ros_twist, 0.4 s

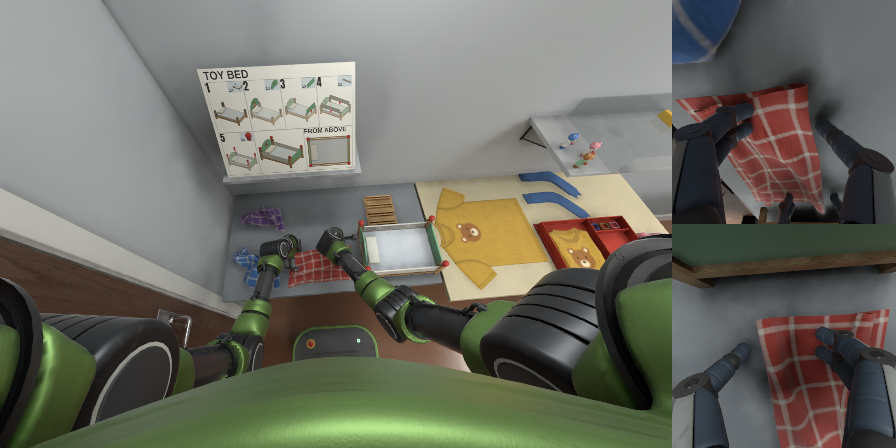R 490 -57 20, -5 -26 -96, -100 -2 6, 71, tips 0 -46 145, 12 42 147, -12 42 147. L 465 142 19, -7 -12 -99, 97 -24 -4, 68, tips 0 44 146, 12 -41 147, -12 -42 147. Base. Camera 97 -3 1004, 47 -3 -88, -6 -100 0

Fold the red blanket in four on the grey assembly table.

right_twist: {linear: {x: -0.037, y: -0.002, z: 0.000}, angular: {x: 0.00, y: 0.00, z: 0.00}}
right_gripper: {position: 0.067}
right_thumb: {thumb_x: 0.000, thumb_y: 0.006, thumb_z: -0.002}
right_index: {index_x: 0.000, index_y: 0.000, index_z: 0.000}
right_middle: {middle_x: 0.000, middle_y: 0.000, middle_z: 0.000}
left_twist: {linear: {x: -0.024, y: -0.002, z: 0.002}, angular: {x: 0.00, y: 0.00, z: 0.00}}
left_gripper: {position: 0.070}
left_thumb: {thumb_x: 0.000, thumb_y: 0.000, thumb_z: 0.000}
left_index: {index_x: 0.000, index_y: -0.003, index_z: -0.001}
left_middle: {middle_x: 0.000, middle_y: 0.000, middle_z: 0.000}
cmd_vel: {linear: {x: 0.000, y: 0.000}, angular: {z: 0.000}}
